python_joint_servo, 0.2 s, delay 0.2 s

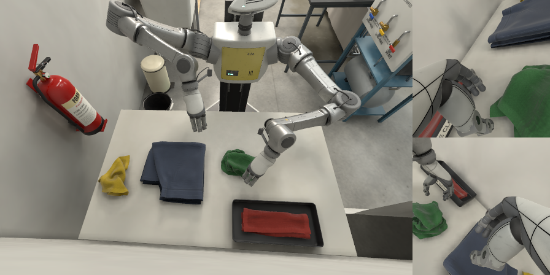R joints 137 82 -119 138 76 -50 74, 549 -187 244, 9 2 -100, 96 27 9, 34, tips 14 25 134, 25 76 136, 6 76 135, -11 77 132. L joints 75 48 -66 106 63 -59 39, 699 45 69, 4 -3 -100, -77 64 -5, 54, tips 13 -16 134, 25 -86 135, 7 -86 136, -12 -87 131. Torso joints 550. Base. Camera 991 -107 919, -48 -7 -87, -6 100 -4
right.servo_j([2.383, 1.426, -2.070, 2.413, 1.333, -0.868, 1.290])
right.gripper.move(0.034)
right.move_thumb(0.014, 0.025, 0.134)
right.move_index(0.025, 0.076, 0.136)
right.move_middle(0.006, 0.076, 0.135)
right.move_ring(-0.011, 0.077, 0.132)
left.servo_j([1.313, 0.836, -1.159, 1.851, 1.101, -1.029, 0.677])
left.gripper.move(0.054)
left.move_thumb(0.013, -0.016, 0.134)
left.move_index(0.025, -0.086, 0.135)
left.move_middle(0.007, -0.086, 0.136)
left.move_ring(-0.012, -0.087, 0.131)
torso.move(0.550)
base.move(0.000, 0.000, 0.000)

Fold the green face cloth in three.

left.servo_j([1.266, 0.785, -1.192, 1.826, 1.013, -1.030, 0.734])
left.gripper.move(0.055)
left.move_thumb(0.012, -0.015, 0.134)
